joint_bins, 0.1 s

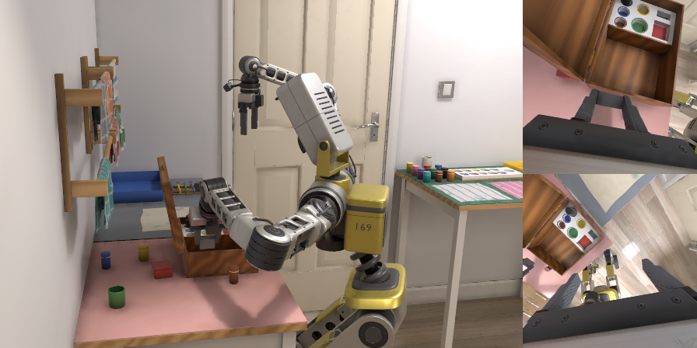R joints 163 28 -128 79 -32 109 -141, 356 -189 377, 0 0 -100, 0 -100 0, 110. L joints 129 83 -112 132 -70 67 -9, 354 216 129, 29 -46 -84, -85 -52 0, 43. Torso joints 248. Base. Camera -196 1631 716, 26 -93 -25, -96 -27 2

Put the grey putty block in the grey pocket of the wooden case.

128 128 128 128 128 128 128 255 126 111 127 126 127 117 138 88 128 128 128 128
